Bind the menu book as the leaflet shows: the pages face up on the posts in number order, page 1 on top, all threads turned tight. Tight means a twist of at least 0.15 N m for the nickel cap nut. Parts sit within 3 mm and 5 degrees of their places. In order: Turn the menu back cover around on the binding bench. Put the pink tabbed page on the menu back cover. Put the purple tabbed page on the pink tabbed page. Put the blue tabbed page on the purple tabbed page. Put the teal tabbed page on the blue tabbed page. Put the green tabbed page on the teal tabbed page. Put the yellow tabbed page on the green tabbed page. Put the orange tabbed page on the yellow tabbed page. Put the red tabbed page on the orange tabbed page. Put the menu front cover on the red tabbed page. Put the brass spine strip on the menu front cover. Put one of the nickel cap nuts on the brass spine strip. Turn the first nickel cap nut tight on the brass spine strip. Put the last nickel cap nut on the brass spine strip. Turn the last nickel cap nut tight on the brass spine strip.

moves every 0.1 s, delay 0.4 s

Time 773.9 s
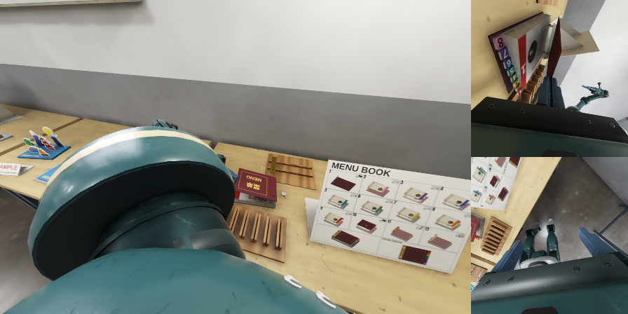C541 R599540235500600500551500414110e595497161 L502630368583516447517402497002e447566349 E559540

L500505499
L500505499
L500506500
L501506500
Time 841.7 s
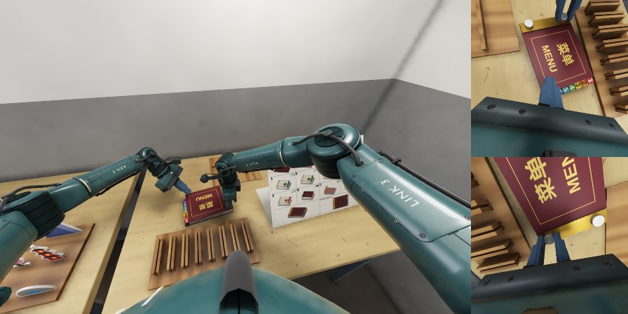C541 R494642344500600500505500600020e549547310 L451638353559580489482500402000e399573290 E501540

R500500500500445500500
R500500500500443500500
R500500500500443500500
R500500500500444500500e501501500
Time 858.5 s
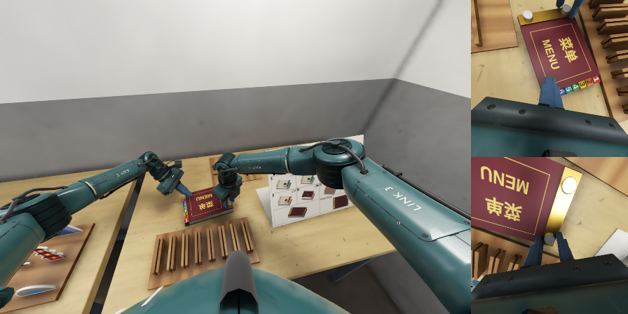C541 R495642344500600500566500575021e554555310 L451643353559580489482500402000e401575291 E501540

R500501501500556500500
R500501501500556500500
R501501501500555500500
R501501501500556500500
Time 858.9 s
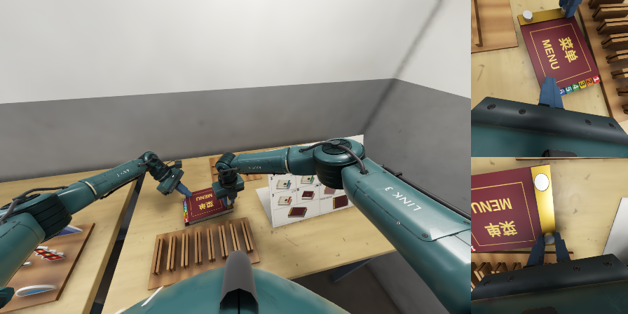C541 R495642344500600500597500523020e553554310 L451643353559580489482500402000e401575291 E501540

R501501501500556500500
R501501501500556500500
R501501501500556500500
R501501500500555500500
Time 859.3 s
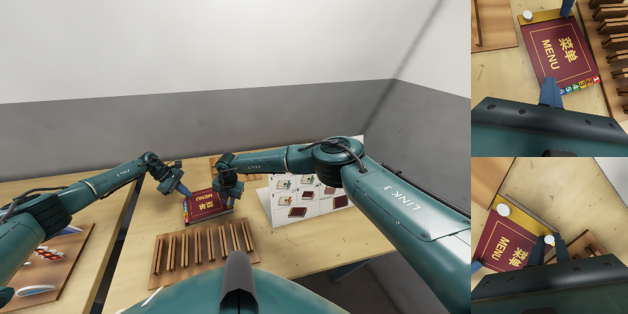C541 R494643344500600500583500445020e553554310 L451643353560580489482500402000e401575291 E501540

R501501500500555499500e497495500
R501501500499556499500
R501501500499556500500
R500501500500556500500
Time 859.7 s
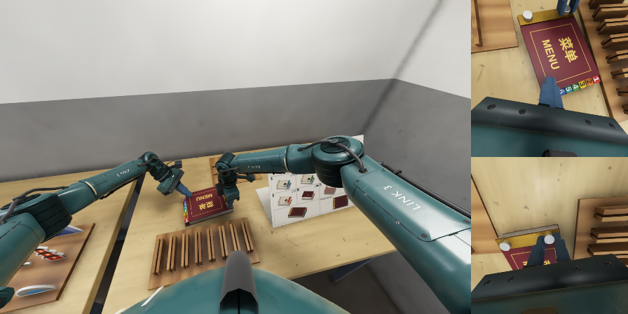C541 R494643344500600500516500401020e553554310 L451643353560580489482500402000e401575291 E501540

R500501500500556499500
R500501500500557499500
R500501500500557500500
R500501500500557500500
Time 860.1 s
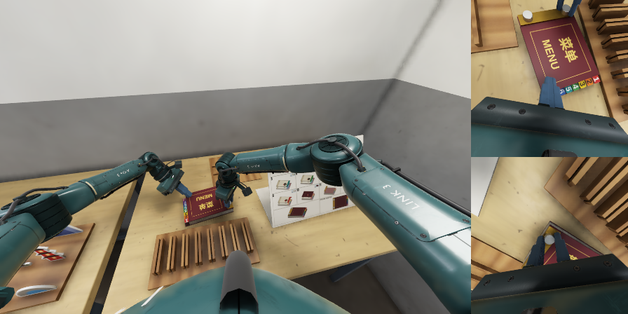C541 R495643344500600500440500420020e552552310 L451643353559580489482500402000e401575291 E501540

R500501500500557500500
R500501501500552499500e495495500
R500501501500533499500
R500501500500514500500
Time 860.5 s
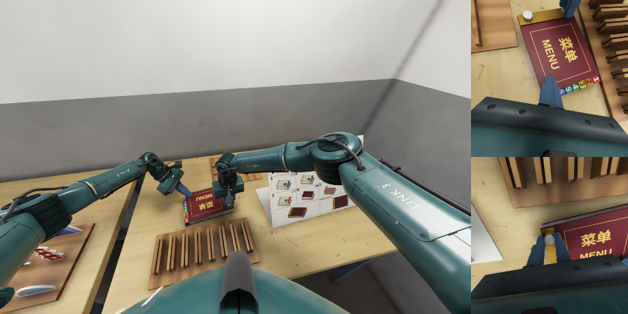C541 R494643344500600500401500489021e551552310 L451643353559580489482500402000e401575291 E501540

hold
hold
R500501500500518500500
R500501500500537500500
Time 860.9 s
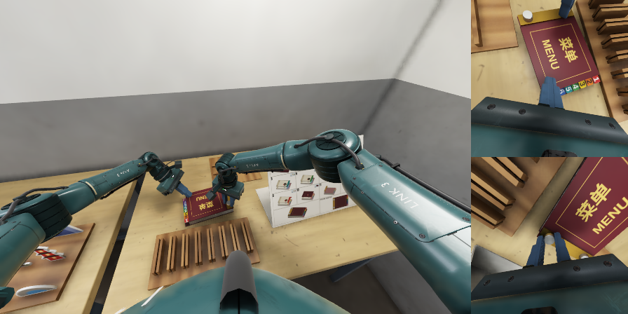C541 R494643344500600500412500547020e550550310 L451643353560580489482500402000e401575291 E501540

R500500500500545500500
R500500500500546500500
R500500500500546500500
R500500500500543500500
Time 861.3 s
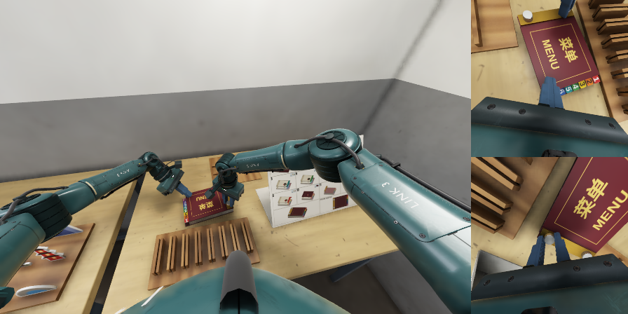C541 R494643344500600500422500562020e550550310 L451643353559580489482500402000e401575291 E501540

R500500500499528500500
hold
hold
hold
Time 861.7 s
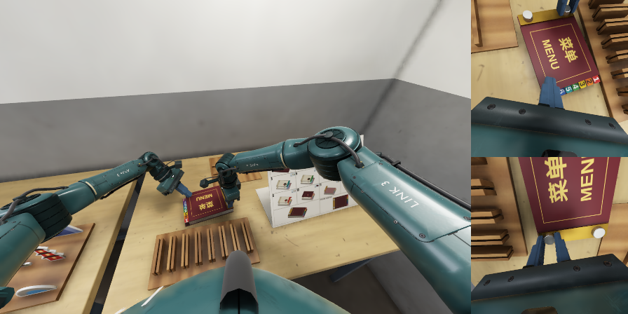C541 R494643344500600500476500597021e549549310 L451643353560580489482500402000e401575291 E501540

R500500500500512500500
R500500500500521500500
R500500500500516500500
hold
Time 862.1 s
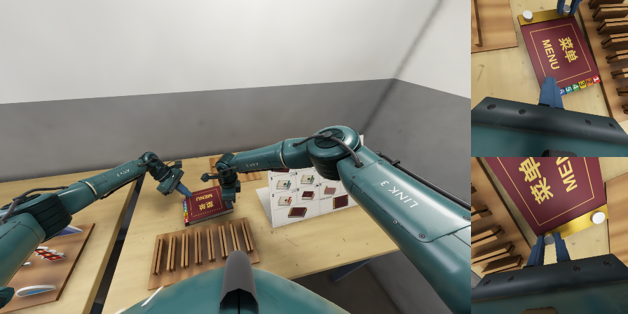C541 R494643344500600500493500600020e549549310 L451643353559580489482500402000e401575291 E501540

hold
R500500500500501499510 L500495500
R500500500500501499514 L499488500500500500510
L494479498500500500508
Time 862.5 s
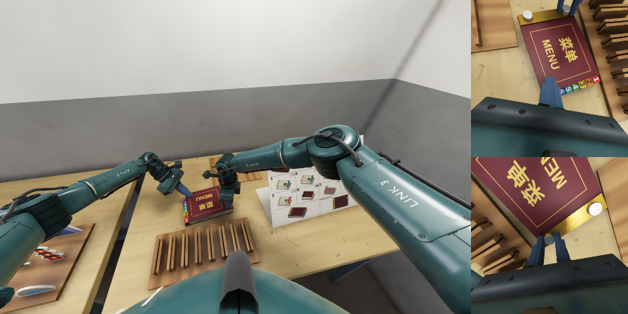C541 R494643344500600500512500599020e549548310 L451643353560580489482500402000e401575291 E501540

R500499500500500500509 L486475495500500500526
R500494500 L474473491
R500487500500500500503 L464472488499500499537
R505478498 L457471486
